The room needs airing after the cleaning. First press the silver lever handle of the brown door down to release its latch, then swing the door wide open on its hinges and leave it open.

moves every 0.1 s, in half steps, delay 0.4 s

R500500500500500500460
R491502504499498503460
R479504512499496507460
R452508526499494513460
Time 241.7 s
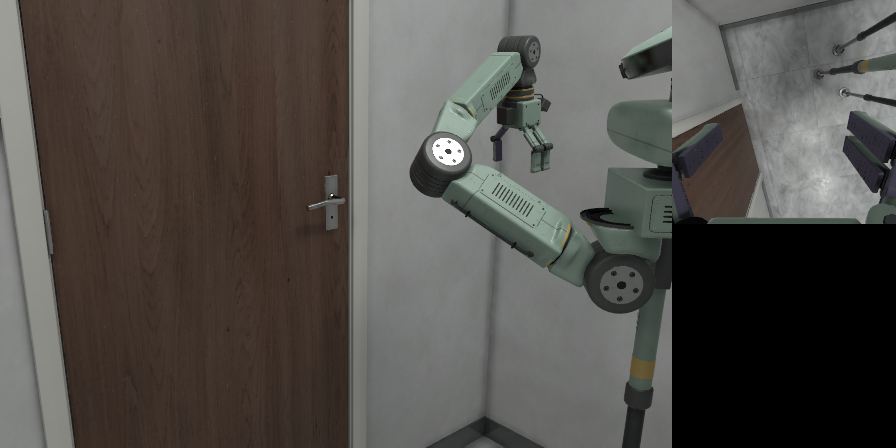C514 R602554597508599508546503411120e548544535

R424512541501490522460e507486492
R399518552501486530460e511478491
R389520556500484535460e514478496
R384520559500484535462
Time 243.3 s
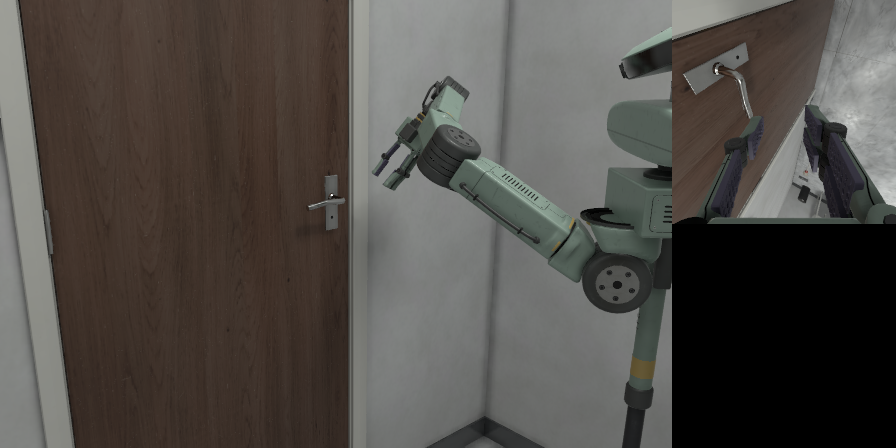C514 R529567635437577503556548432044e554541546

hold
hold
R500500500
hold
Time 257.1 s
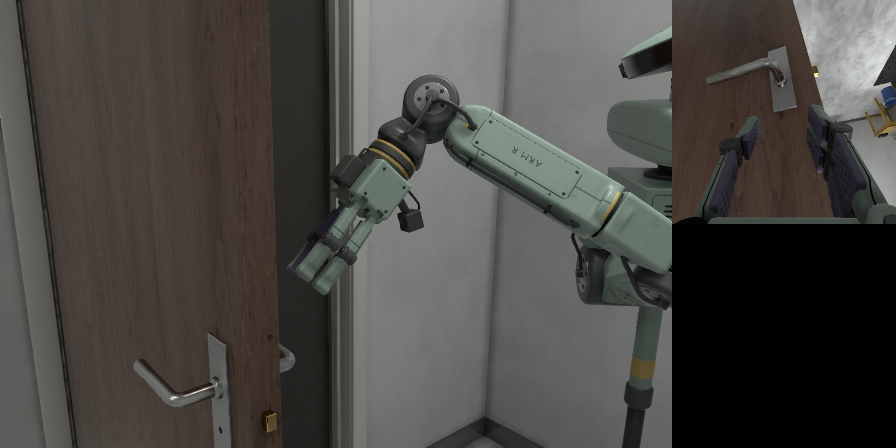C514 R494555429439572466537488408055e606557430

R503494503
hold
hold
hold
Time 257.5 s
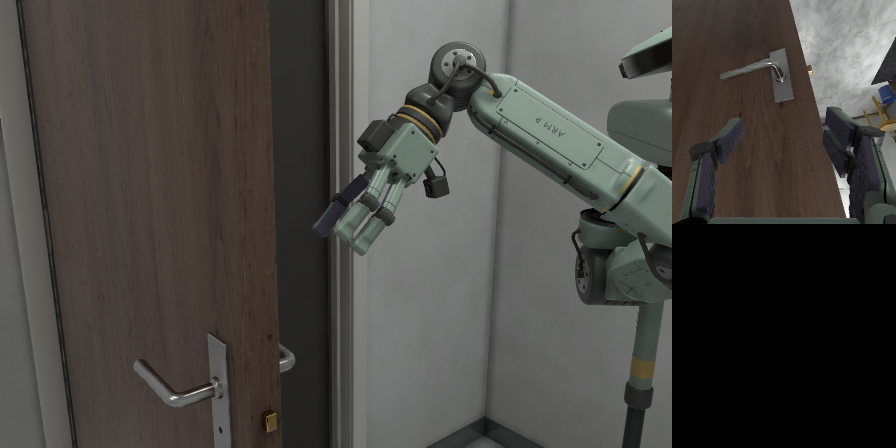C514 R502545433439571466537488408094e610552431

hold
hold
hold
hold
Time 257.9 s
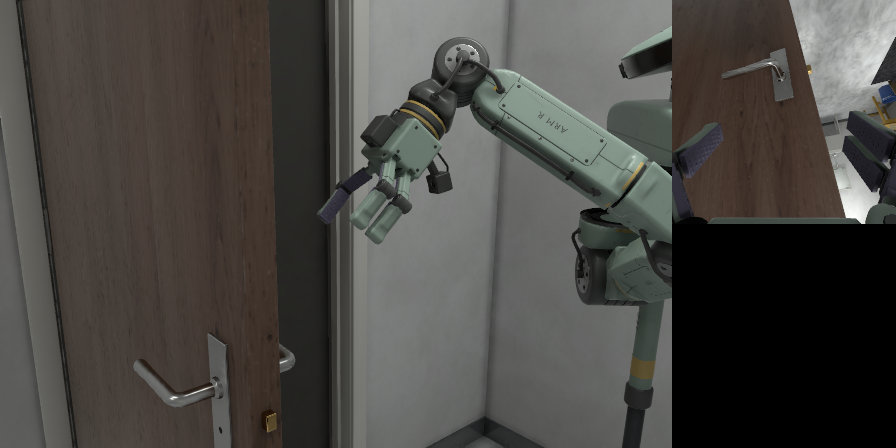C514 R502545433439572466537488408120e610552431

hold
hold
hold
hold
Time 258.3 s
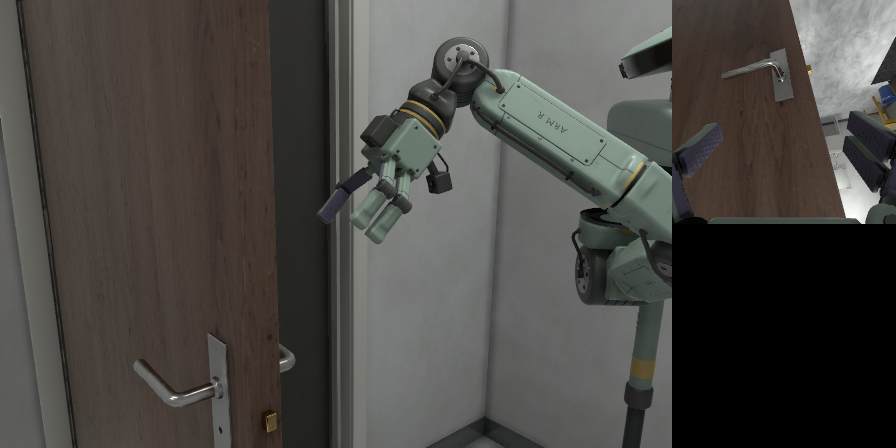C514 R502545433439572466537488408120e610552431

hold
hold
hold
hold
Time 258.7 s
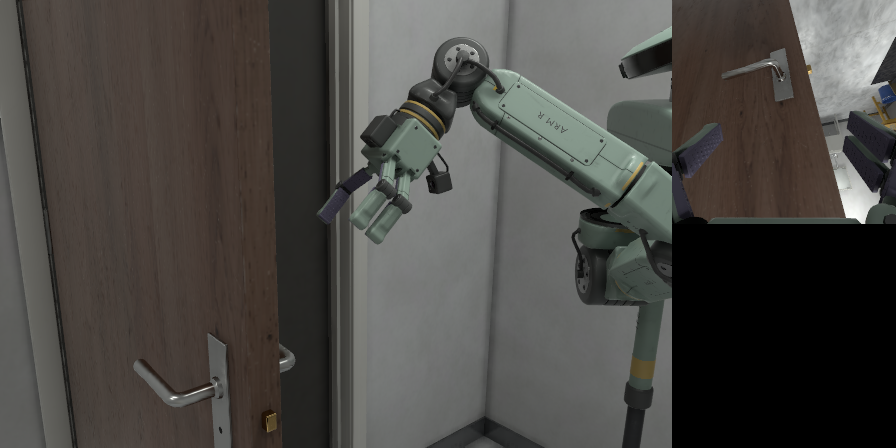C514 R502545433439572466537488408120e610552431

done
